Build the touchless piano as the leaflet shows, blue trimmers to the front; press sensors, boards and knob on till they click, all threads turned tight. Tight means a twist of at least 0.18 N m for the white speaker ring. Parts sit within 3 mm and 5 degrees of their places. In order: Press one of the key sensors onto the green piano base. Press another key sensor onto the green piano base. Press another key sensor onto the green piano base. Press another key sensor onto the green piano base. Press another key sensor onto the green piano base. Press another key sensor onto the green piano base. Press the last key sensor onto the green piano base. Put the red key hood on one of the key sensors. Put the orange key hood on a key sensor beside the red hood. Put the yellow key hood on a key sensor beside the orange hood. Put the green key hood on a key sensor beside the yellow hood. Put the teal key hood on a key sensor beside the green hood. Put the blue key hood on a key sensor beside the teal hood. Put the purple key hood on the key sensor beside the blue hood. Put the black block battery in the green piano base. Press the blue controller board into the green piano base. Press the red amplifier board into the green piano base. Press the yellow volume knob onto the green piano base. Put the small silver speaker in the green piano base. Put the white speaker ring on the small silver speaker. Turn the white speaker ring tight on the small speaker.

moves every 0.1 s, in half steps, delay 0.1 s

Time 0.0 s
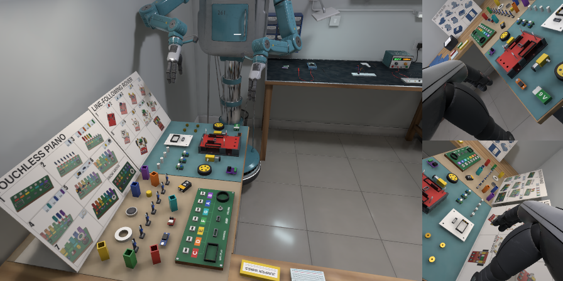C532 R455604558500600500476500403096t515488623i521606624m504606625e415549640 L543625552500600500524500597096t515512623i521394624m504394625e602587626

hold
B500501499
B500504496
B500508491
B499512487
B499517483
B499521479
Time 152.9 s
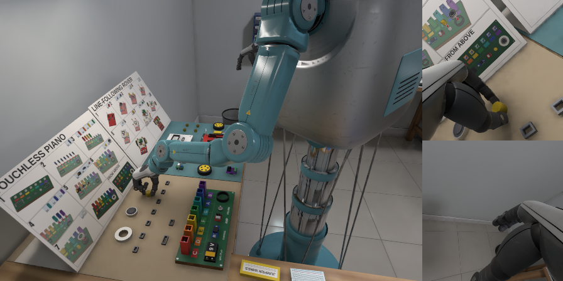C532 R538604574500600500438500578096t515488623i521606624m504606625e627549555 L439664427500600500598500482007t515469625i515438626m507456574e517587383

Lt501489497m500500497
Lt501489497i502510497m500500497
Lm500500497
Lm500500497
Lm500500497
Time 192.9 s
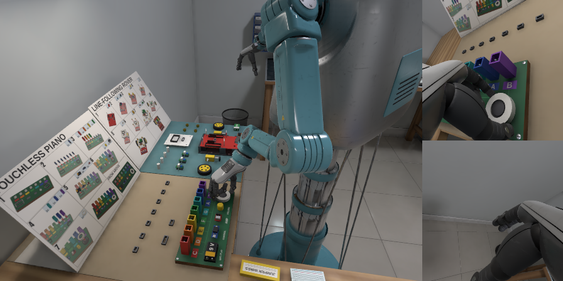C532 R538605574500600500438500578096t515488623i521606624m504606625e627550555 L504660418500600501579499561031t515485624i515422625m507457574e546585371

hold
Lt502490499i501510499m500500498
Lt502483497i502517497m500500497
Lt502482497i502517496m500500497
Lt502480496i502520495m500500497
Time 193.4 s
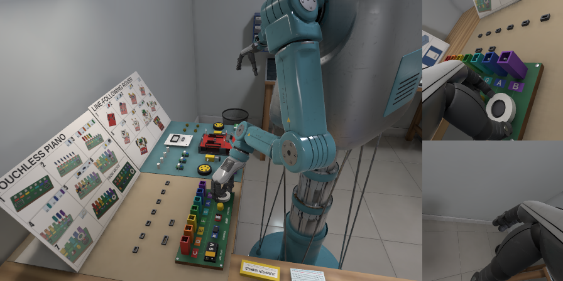C532 R538604574500600500438500578096t515488623i521606624m504606625e627550555 L504660418501600500571500571027t515483624i515425625m507457571e548586373

Lm500500497
Li502519496m500500497
Lm500500497
hold
Lm500500497
hold
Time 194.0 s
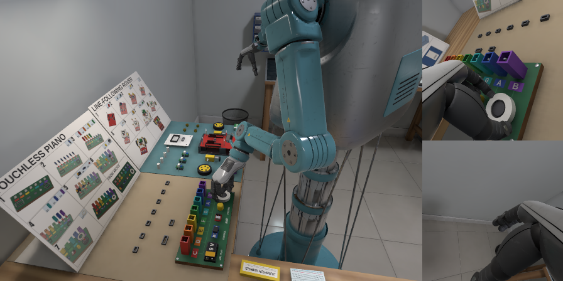C532 R538604574500600500438500578096t515488623i521606624m504606625e627550555 L504660418501600500571500571027t515483624i515425625m507457566e548586373

L498500501
L497500500m500499498
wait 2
L497498500501526502500
L496498501501552502500e466472451
L498500501500566500500
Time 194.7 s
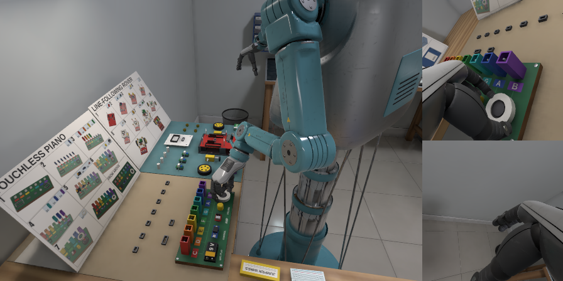C532 R538605574500600500438500578096t515488623i521606624m504606625e627550555 L503660418500600500579500562028t515484624i515425625m507456563e544583368

L498500501500566500500
L498500501500566500500
L498498501500566500500e439458456
L498498501500566500500
L498500501502566499500
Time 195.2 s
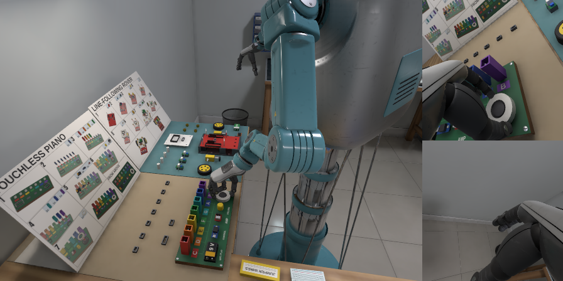C532 R538604574500600500438500578096t515488623i521606624m504606625e627550555 L503660418500600500600500507028t515484624i515426625m507456563e531573357

L498500501502566499500
L500498503500568500500
L500498503500568500500e429456488
L500500503502564499500t496480496m500499499
L501500502502550499500
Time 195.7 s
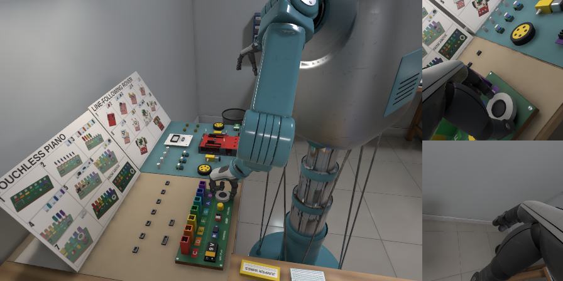C532 R538604574500600500438500578096t515488623i521606624m504606625e627549555 L503660418500600499587500450028t520484624i514426625m507456563e514562352

L500500500500494500500
L502500503500476500500t494480496
hold
hold
hold
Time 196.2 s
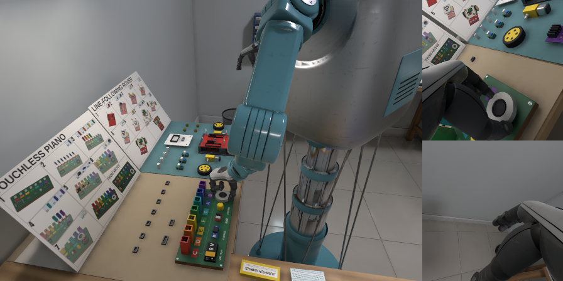C532 R538604574500600500438500578096t515488623i521606624m504606625e627550555 L503660418500600499586500449028t516483624i514425625m507455562e516563352

L501498502500514500500
L501500502500526500500
L501500502500520500500
hold
hold
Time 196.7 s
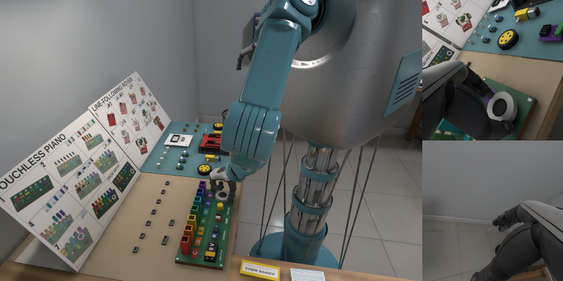C532 R538604574500600500438500578096t515488623i521606624m504606625e627549555 L503660418499600499580500439028t517483624i514425625m507455562e513561352

L504498505502496499500t496485497i503515497
L506498505502490499500t498495499i501505499
L506496505502492499500t500501500i500499500
L505492506t501501500i500499500
L504478502t501502500i500499500e484484495
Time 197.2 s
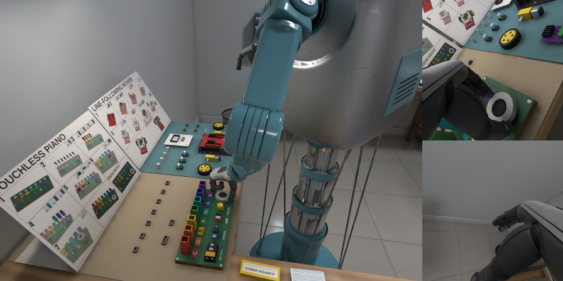C532 R538604574500600500438500578096t515488623i521606624m504606625e627549555 L503660418500600500583500444031t516485624i513423625m507455562e514562352

L502462486t501502500i500499500
L508450451500498500500t500506500i501494500m500501504
L513444418500496500500t499502500i501497500m500502507e466412471
L518448397500494500500t498506500i501493500m500502507e434406492
R500500500 L520452390500492500500t499507500i501491500m500500507e413416518
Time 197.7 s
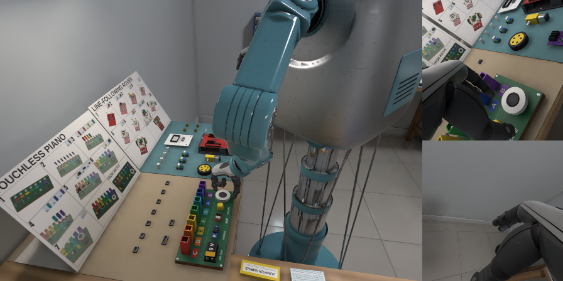C532 R538604574500600500438500578096t515488623i521606624m504606625e627549555 L505648407500600500584500445036t517489624i514419625m507456567e504544347

L519456388500492500500t499507500m500500505e418434531
L516460395500494500500i500496500e438452531
L513470420e461474524
L508480447498496501500m500500501e478486514
L502492473
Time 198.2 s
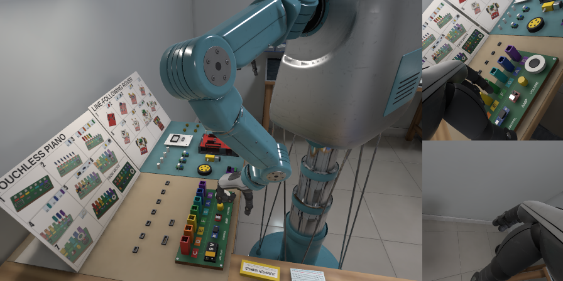C532 R538605574500600500438500578096t515488623i521606624m504606625e627550555 L510638382501600501586500449047t515496624i515410625m507457573e490533354

hold
hold
hold
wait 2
L502500499
hold
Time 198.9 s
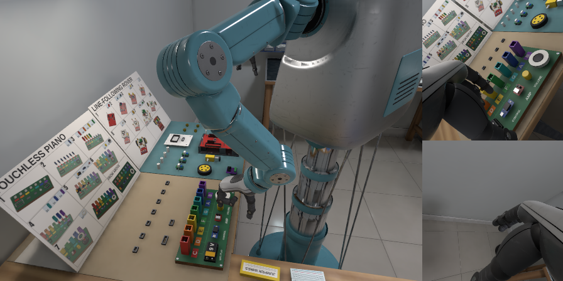C532 R538604574500600500438500578096t515488623i521606624m504606625e627550555 L510637380500600500587500450048t515496624i515410625m507457574e490533354

hold
hold
hold
hold
hold
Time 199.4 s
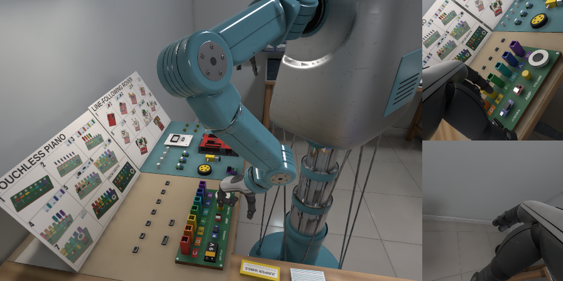C532 R538604574500600500438500578096t515488623i521606624m504606625e627550555 L510637380500600500587500450048t515496624i515410625m507457574e490533354

hold
hold
hold
hold
hold
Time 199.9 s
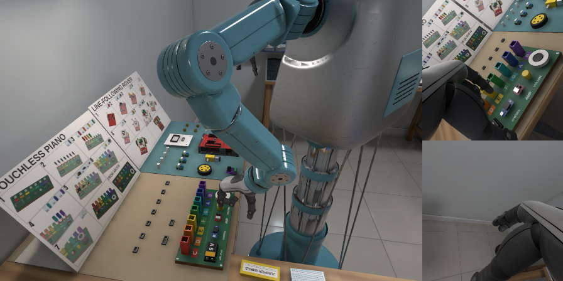C532 R538604574500600500438500578096t515488623i521606624m504606625e627550555 L510637380500600500587500450048t515496624i515410625m507457574e490533354

done
